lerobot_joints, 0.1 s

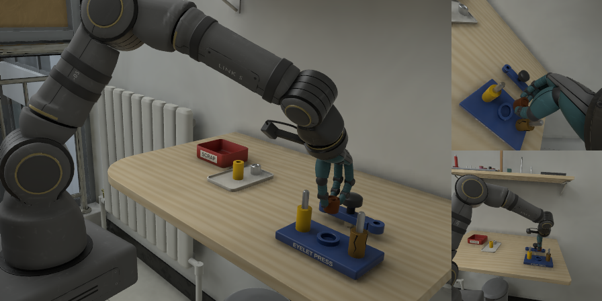R joints 23 26 -42 96 60 54 -84, 396 -350 951, 0 0 -100, 99 -13 0, 19, tips 13 22 104, 18 53 105, 3 55 105. Torso joints 495. Base. Camera -236 -632 1255, 73 60 -32, 64 -77 2
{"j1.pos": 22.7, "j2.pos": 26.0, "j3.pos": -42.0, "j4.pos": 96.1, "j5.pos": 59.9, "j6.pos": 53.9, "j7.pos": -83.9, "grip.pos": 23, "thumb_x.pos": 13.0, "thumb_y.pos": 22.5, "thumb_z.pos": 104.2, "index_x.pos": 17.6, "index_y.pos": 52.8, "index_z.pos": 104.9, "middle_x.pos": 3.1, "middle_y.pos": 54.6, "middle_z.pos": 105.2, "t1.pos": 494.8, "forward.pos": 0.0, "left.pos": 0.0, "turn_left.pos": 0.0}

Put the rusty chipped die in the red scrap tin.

{"j1.pos": 19.4, "j2.pos": 22.0, "j3.pos": -43.5, "j4.pos": 94.4, "j5.pos": 54.6, "j6.pos": 56.0, "j7.pos": -77.9, "grip.pos": 5, "thumb_x.pos": 15.0, "thumb_y.pos": 43.5, "thumb_z.pos": 97.2, "index_x.pos": 16.6, "index_y.pos": 39.7, "index_z.pos": 99.9, "middle_x.pos": 4.1, "middle_y.pos": 46.6, "middle_z.pos": 102.2, "t1.pos": 494.8, "forward.pos": 0.1, "left.pos": 0.2, "turn_left.pos": 0.0}
